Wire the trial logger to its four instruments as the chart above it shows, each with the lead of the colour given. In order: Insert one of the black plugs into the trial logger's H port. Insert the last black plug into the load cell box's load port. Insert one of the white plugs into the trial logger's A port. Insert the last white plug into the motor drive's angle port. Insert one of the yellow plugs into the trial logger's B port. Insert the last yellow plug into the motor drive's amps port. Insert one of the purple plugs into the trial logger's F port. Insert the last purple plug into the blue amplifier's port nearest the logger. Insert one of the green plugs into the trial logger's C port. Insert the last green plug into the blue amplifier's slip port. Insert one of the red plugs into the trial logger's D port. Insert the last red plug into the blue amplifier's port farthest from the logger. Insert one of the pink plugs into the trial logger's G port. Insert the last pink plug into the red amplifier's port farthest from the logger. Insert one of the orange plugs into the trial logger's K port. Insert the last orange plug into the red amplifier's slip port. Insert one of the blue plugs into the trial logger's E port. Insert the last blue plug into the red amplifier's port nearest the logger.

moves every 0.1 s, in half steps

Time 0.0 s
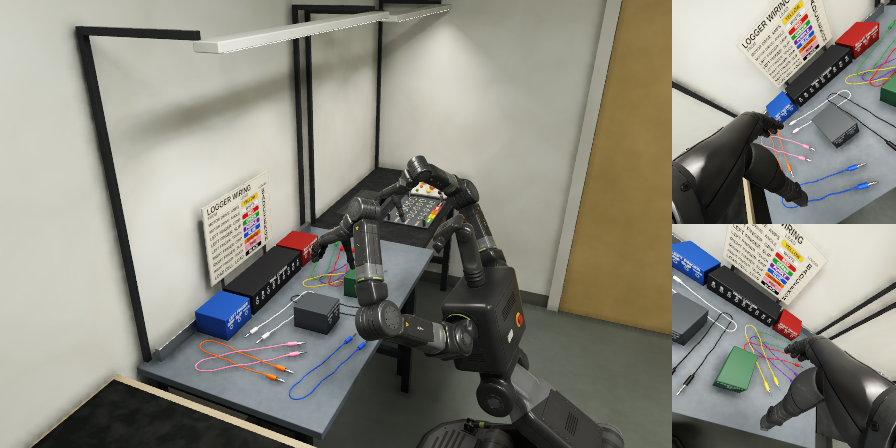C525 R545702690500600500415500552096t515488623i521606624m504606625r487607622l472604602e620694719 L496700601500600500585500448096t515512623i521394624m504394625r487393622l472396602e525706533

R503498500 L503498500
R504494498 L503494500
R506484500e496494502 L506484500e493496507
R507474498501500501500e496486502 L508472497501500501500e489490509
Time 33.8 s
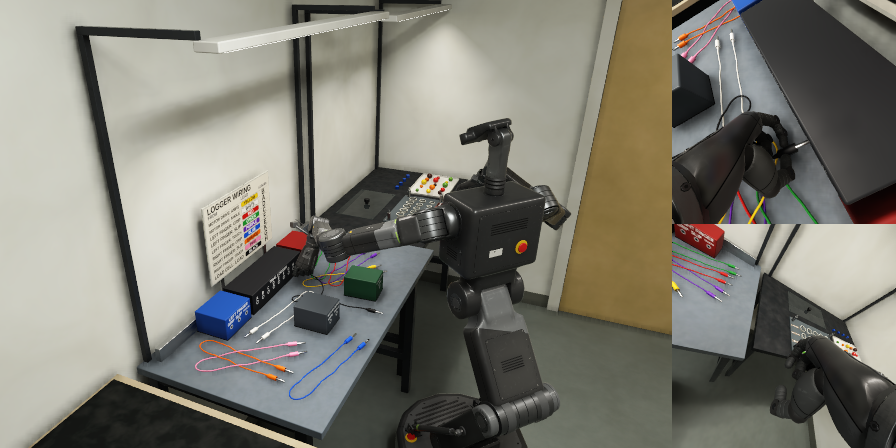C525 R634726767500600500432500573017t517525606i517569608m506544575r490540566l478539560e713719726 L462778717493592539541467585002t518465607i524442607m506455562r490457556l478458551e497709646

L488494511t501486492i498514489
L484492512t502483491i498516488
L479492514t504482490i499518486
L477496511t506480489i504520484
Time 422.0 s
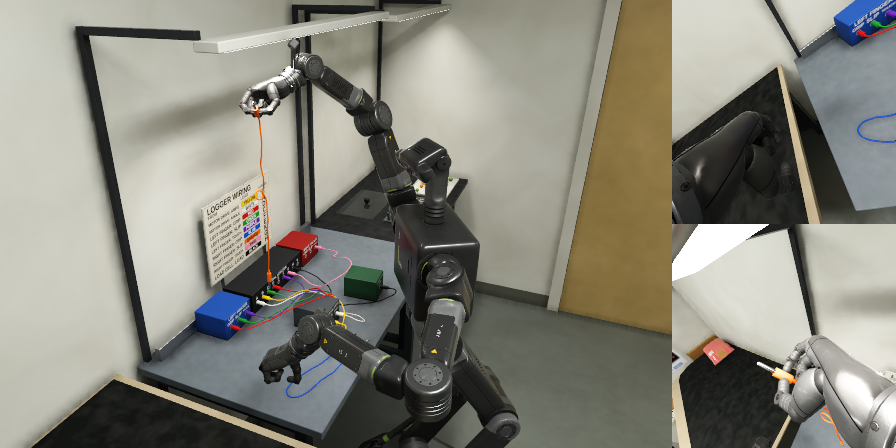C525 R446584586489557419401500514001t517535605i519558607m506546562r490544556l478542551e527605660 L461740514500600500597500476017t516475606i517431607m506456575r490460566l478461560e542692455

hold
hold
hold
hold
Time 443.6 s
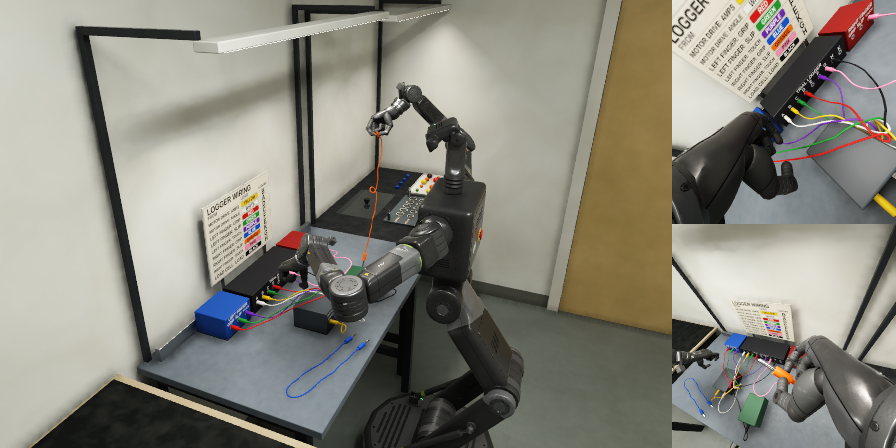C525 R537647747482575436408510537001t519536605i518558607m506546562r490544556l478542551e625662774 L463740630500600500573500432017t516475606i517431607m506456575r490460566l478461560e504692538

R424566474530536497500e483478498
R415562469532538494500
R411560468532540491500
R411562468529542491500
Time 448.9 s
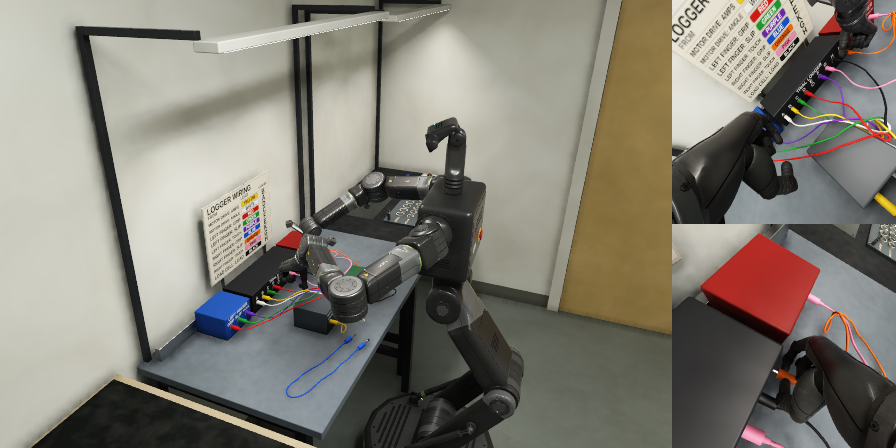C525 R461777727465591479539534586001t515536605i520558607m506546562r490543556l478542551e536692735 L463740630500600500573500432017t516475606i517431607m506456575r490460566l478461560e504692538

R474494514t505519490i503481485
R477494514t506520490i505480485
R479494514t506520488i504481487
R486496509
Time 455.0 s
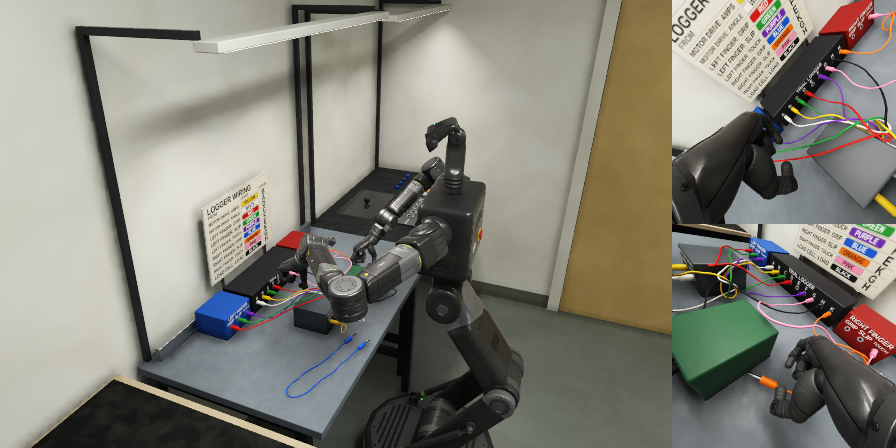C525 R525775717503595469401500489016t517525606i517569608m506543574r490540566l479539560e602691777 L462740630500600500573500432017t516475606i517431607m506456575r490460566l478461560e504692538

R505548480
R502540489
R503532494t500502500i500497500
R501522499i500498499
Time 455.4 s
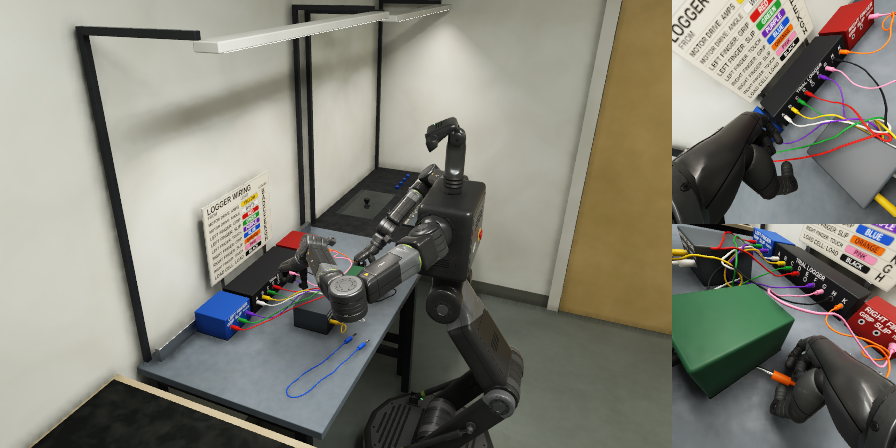C525 R526784714503595469401500489016t517525606i517568608m506543574r490540566l479539560e600698776 L462740630500600500573500432017t516475606i517431607m506456575r490460566l478461560e504692538

R500514500t500509498i501492497m500500498r500500498l500500498
R500508500t500501500i500499500m500501500r499500500l500499500
Rt501505498i501494498m500500499r500500499l500500499
Rt500497501i499502502m500500501r500500501l500500501
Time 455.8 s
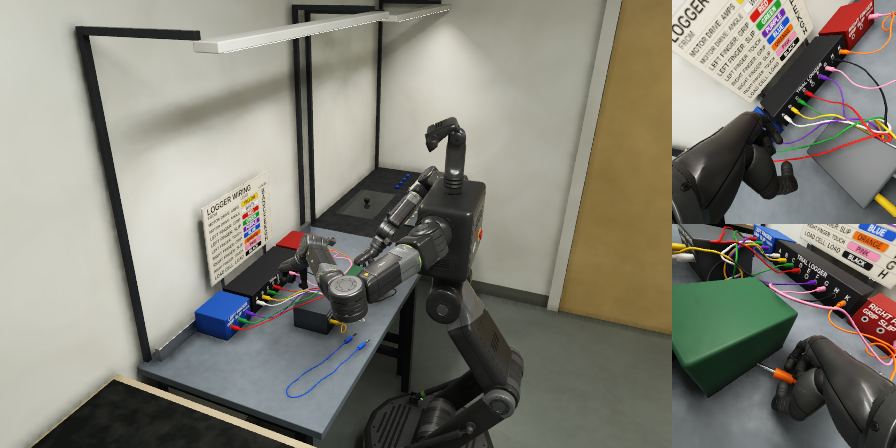C525 R525786714503595469401500489009t517530605i518564606m506544573r490540565l479539559e599700775 L462740630500600500573500432017t516475606i517431607m506456575r490460566l478461560e504692538

Rt500499501i500499501m500500501
Rt500502502i500497502
hold
Rt500504500i501495500
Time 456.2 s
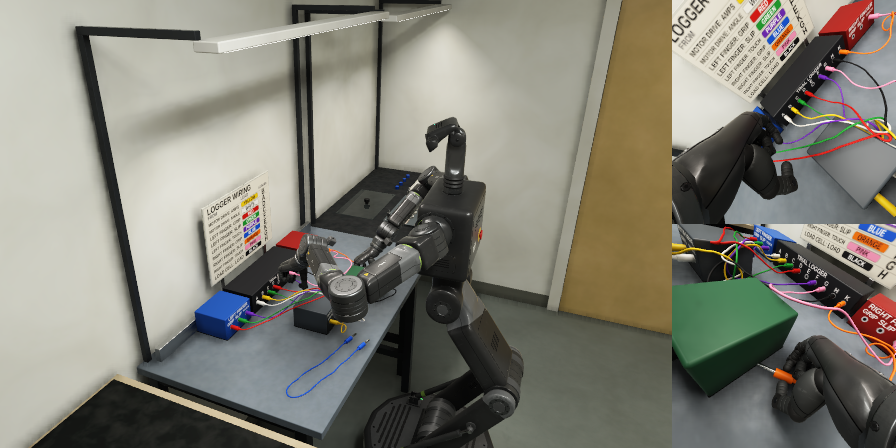C525 R525786714503595469401500489005t518532606i518561608m506544574r490540566l479539560e600700775 L463740630500600500573500432017t516475606i517431607m506456575r490460566l478461560e504692538

Rt500504500i501495500
Ri501495500
Rt500503499i500496498
Rt501512493i502488492m500500497r500501498l500500498
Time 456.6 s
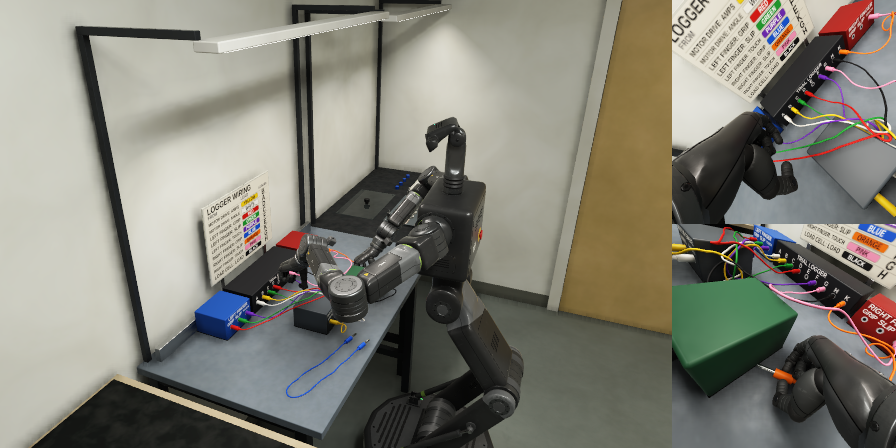C525 R525785714503595469401500489003t518533607i519558609m506544574r490540566l479539560e600700775 L463740630500600500573500432017t516475606i517431607m506456575r490460566l478461560e504692538

Rt502520487i504482486r500500497l501500497
Rt502520488i504482487m500500497
Rt502516492i503484491m500500497r500500497l501501497
Rt501511495i502488494m500500497r500500497
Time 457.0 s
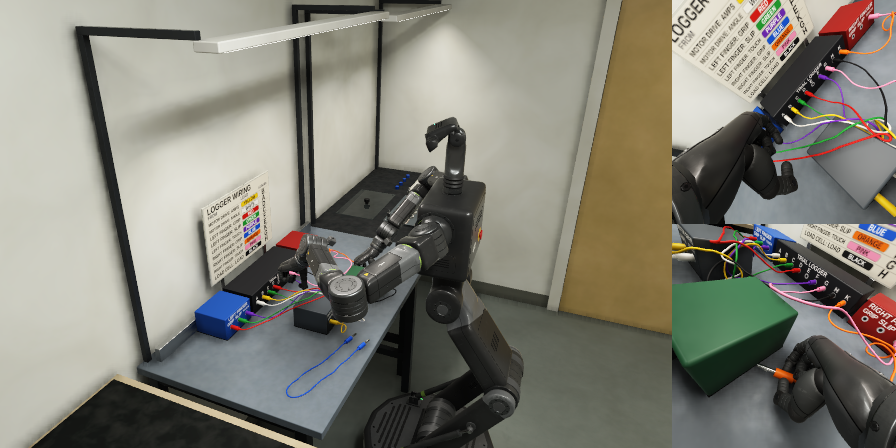C525 R525786714503595469401500489000t518535605i519557607m506544570r490540562l479540556e600700775 L462740630500600500573500432017t516475606i517431607m506456575r490460566l478461560e504692538

Rt501509496i501490495m500500497l500500498
Rm500500497r500500497l500500498
Rm500500497l500500498
hold
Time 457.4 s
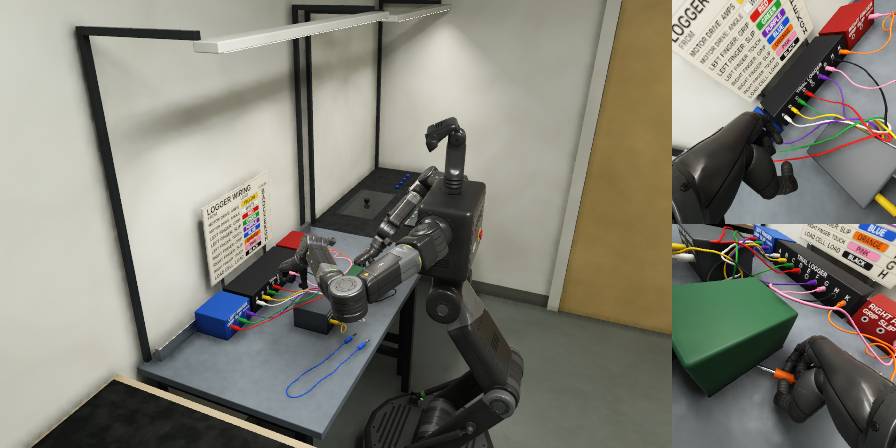C525 R525786714503595469401500489001t517535606i518557607m506544566r490540559l479540553e600700775 L462740630500600500573500432017t516475606i517431607m506456575r490460566l478461560e504692538

R501494501t502510495i502490495m500500497r500501498l500501498e496490502
R501484501
R500464500
R500446500m500501499r499501499l500501499
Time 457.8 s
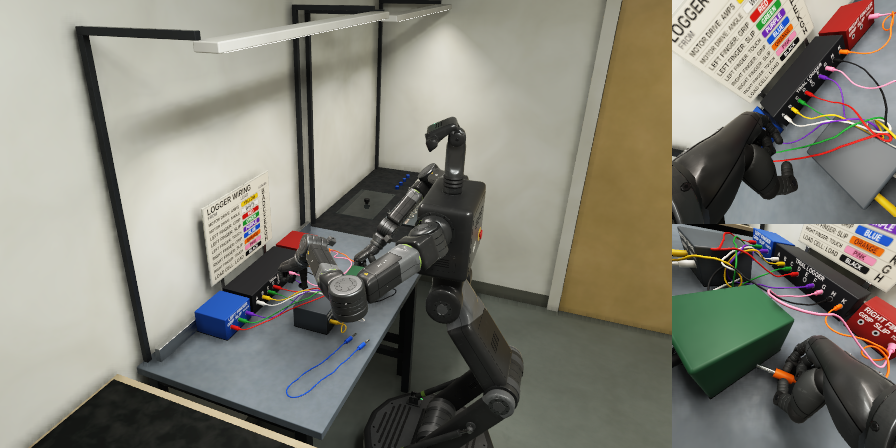C525 R525783714503595469401500489001t518535606i518557607m506544564r490541557l478541552e600697776 L462740630500600500573500432017t516475606i517431607m506456575r490460566l478461560e504692538

R501430501
R505420507500502500500
R514424518500506500500t501511494i502489494r500501499
R523438534500510497500
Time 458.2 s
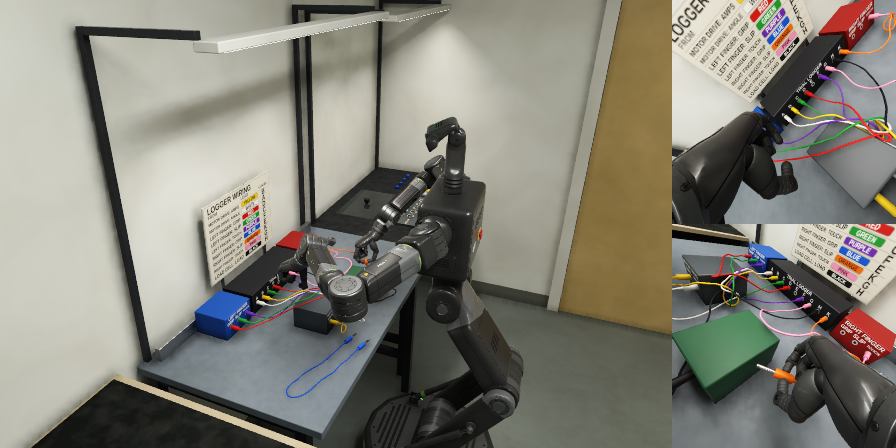C525 R527766717502595469400500492001t518535606i518557607m506545563r490542556l478542551e605689777 L462740630500600500573500432017t516475606i517431607m506456575r490460566l478461560e504692538

R532456551500514497500r500501499
R542468567499520499500t502511495
R548480575499522499500t502510495
R549484580500524500500
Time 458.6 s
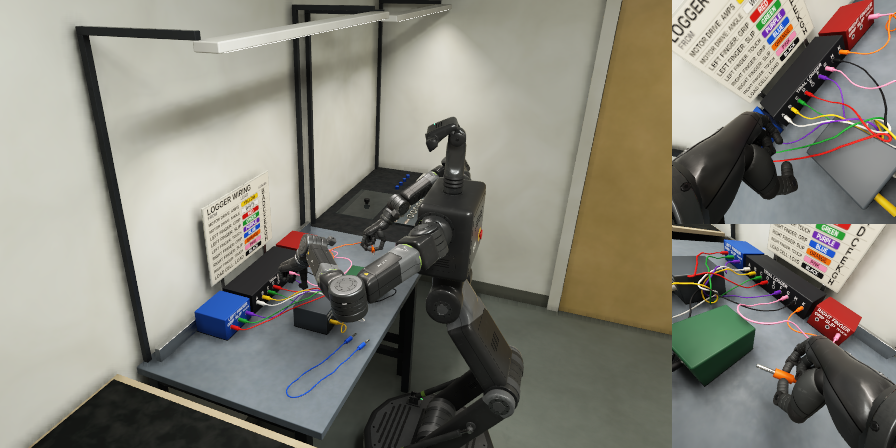C525 R535760730499595469400501506001t518535606i518557607m506545563r490543556l478542551e623684776 L463740630500600500573500432017t516475606i517431607m506456575r490460566l478461560e504692538

R551484581501524499500i502490495
R551484581500524497500
R550484582500524497500
R548486581500524497500e577498462
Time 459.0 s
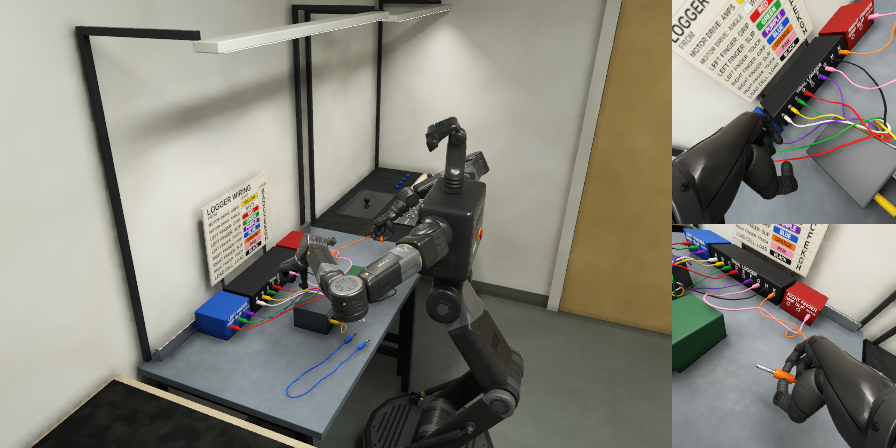C525 R546757747494595469403502523002t518535606i519557608m506545563r490543556l478542551e641682771 L463740630500600500573500432017t516475606i517431607m506456575r490460566l478461560e504692538

R539486576500528497500e562502464
R522488563499532499500e538506475
R494492546500538497500e507502495
R466500526498546496500e468504517
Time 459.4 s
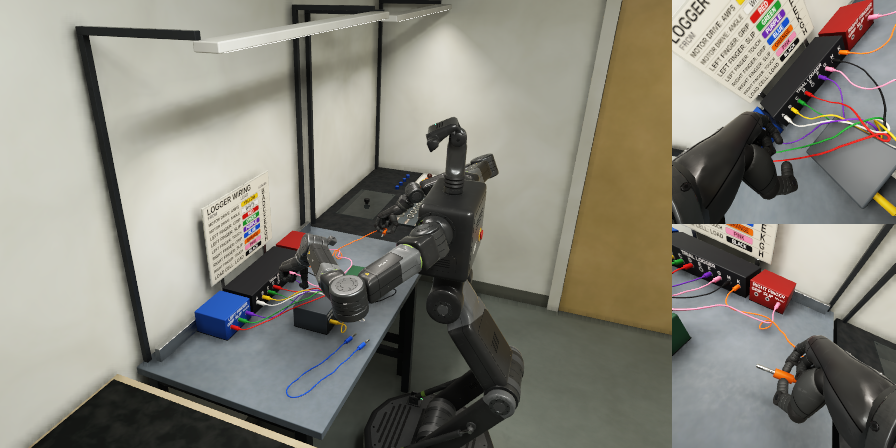C525 R548756759489595471411504546002t518535606i519557608m506545563r490543556l478542551e650682766 L463739630500600500573500432017t516475606i517431607m506456575r490460566l478461560e504692538

R439502507498552496500t501511494i502488493
R423502496500554497500
R413502489500556497500t502514493i503486492
R406504485499562499500t502516491i503485490e348490543
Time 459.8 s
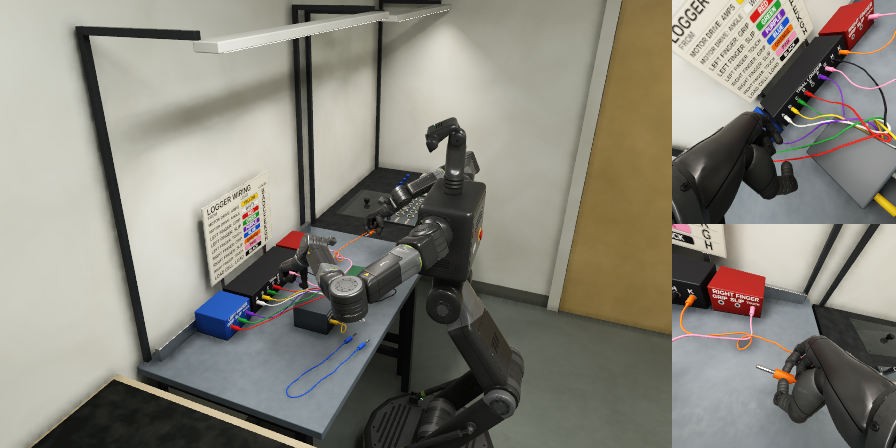C525 R533757758481595475435506576001t517535606i518557608m506545563r490543556l478542551e633683774 L463740630500600500573500432017t516475606i517431607m506456575r490460566l478461560e504692538

R399504484499566499500t503518490i504483489e326486532
R396502484499568499500t503520488i504481487
R397506483496568499500t504522486i505479485
R398508481496568499500
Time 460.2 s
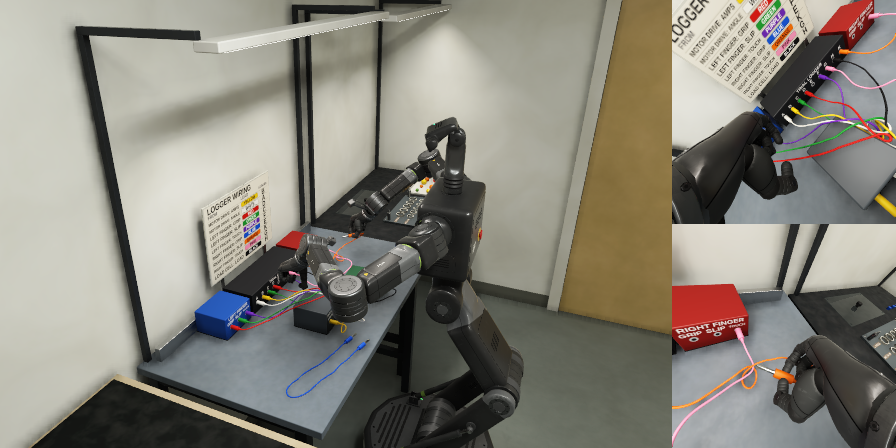C525 R511758756472595485477509597001t518535606i519557607m506545563r490543556l478542551e598681777 L462740630500600500573500432017t516475606i517431607m506456575r490460566l478461560e504692538

R398506481496568499500i505480486e339510460
R398504481497566500500e351514447
R403506482497564500500e368522438
R416512483497556500500e389526435
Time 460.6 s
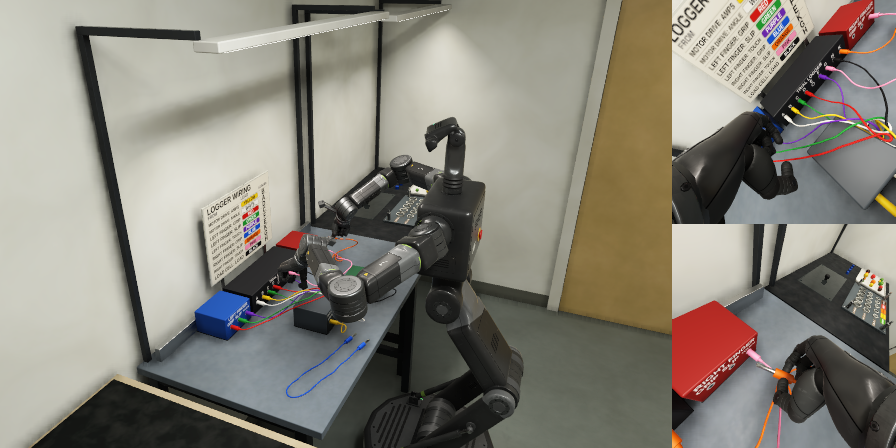C525 R493760753468595495517511598001t518535606i519557607m506545563r490543556l478542551e567685767 L462740630500600500573500432017t516475606i517431607m506456575r490460566l478461560e504692538

R434520486499546501500e412524439
R457530491499530501500
R477538496499518501500
R492544500
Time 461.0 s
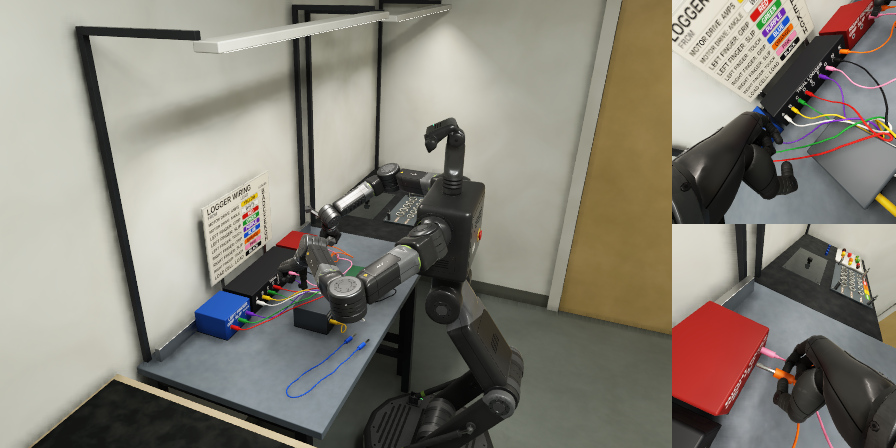C525 R482767751467594502541513590001t518535606i519557607m506545563r490543556l478542551e554690757 L462740630500600500573500432017t516475606i517431607m506456575r490460566l478461560e504692538

R499548501t502518489i504483488m500500499
R501544501t502514492i503486492m500501498r500501499l500501499
R501536501t501510495i502490495
R504528501
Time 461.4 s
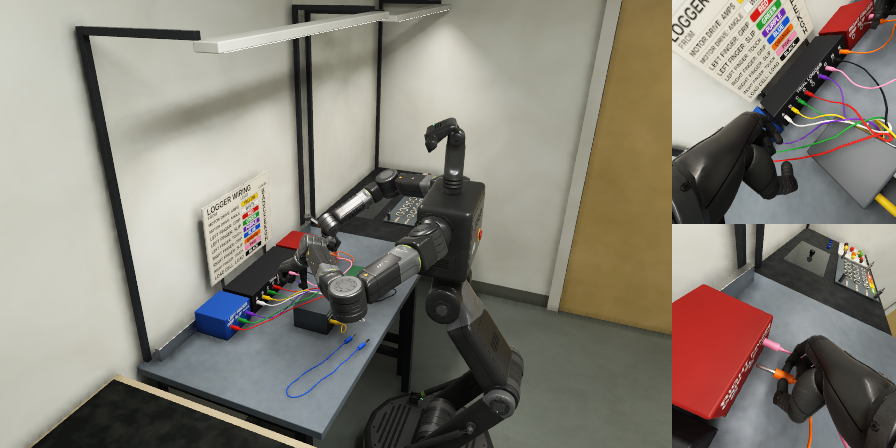C525 R481776751467594502541513590002t518535606i519557608m506546561r490543555l478543550e553696755 L462740630500600500573500432017t516475606i517431607m506456575r490460566l478461560e504692538

R503518500m500500501l500499500
hold
R501500501
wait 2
R500498503500504500500
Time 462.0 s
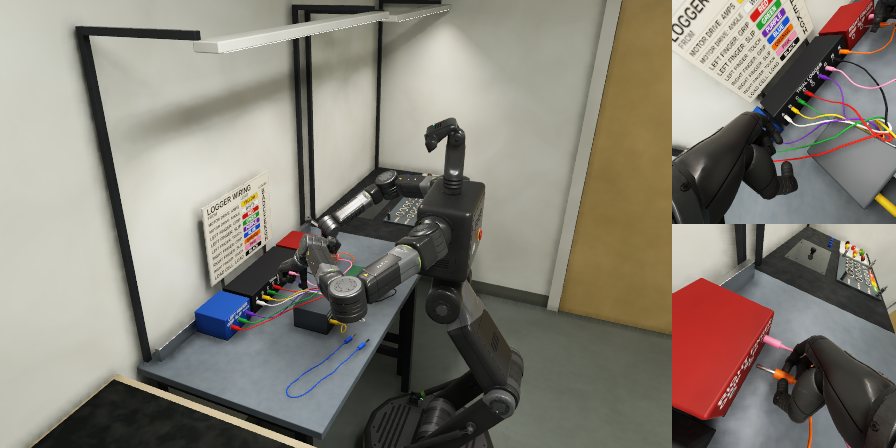C525 R482778751467594502541513590002t518534606i519557608m506546562r490543555l477542550e552697755 L462740630500600500573500432017t516475606i517431607m506456575r490460566l478461560e504692538

R499496504500506497500
R493496505
R489496506
R488498508
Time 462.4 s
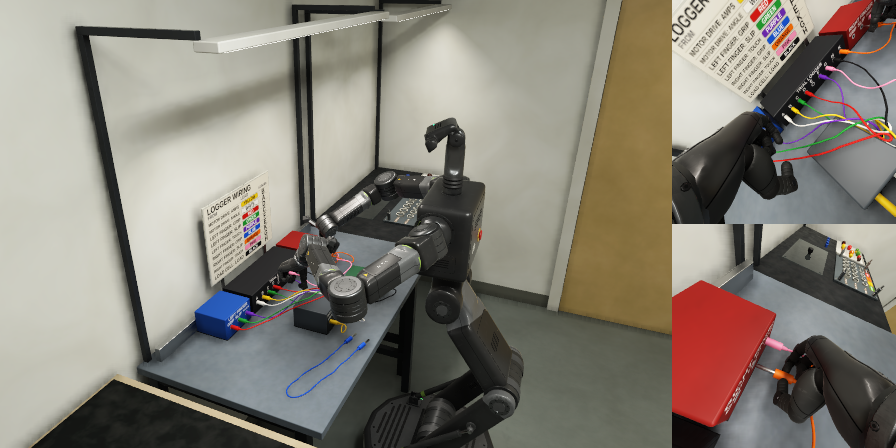C525 R480777752468595503544512589002t518534606i519557608m506546562r490543555l477542550e551698753 L462740630500600500573500432017t516475606i517431607m506456575r490460566l478461560e504692538

R490498508
R493498505
hold
hold
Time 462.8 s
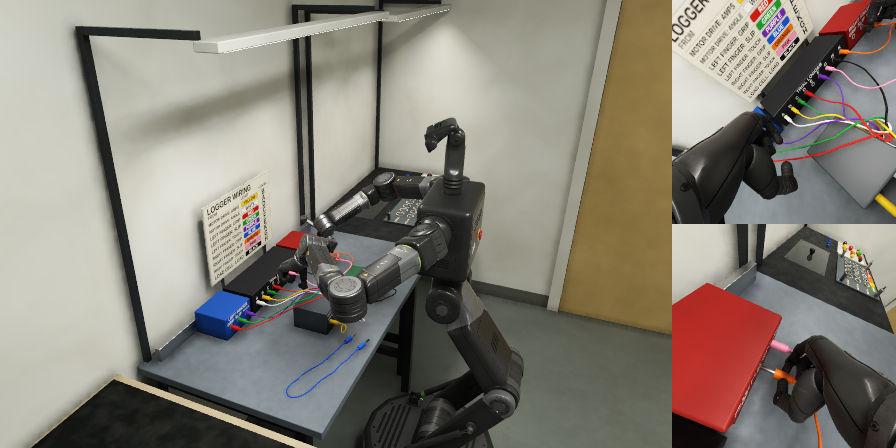C525 R478777753468595503544512589002t518534606i519557608m506546562r490543555l477542550e550698752 L462740630500600500573500432017t516475606i517431607m506456575r490460566l478461560e504692538

hold
R499498501
R494498503
R490498505e490496491
R485496508e485496487
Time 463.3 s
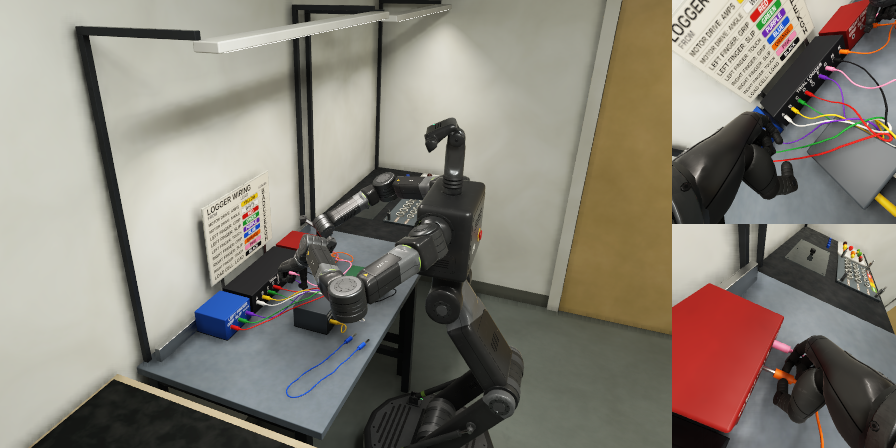C525 R477778754469595503544512589002t518534606i519557608m506546562r490543555l477542550e549698751 L462740630500600500573500432017t516475606i517431607m506456575r490460566l478461560e504692538

R479496511t502511494i502489493r500500501l501500501
R477496511t503514493i503487492
R478496512t503516491i503485490
R472496516t504518490i504483489
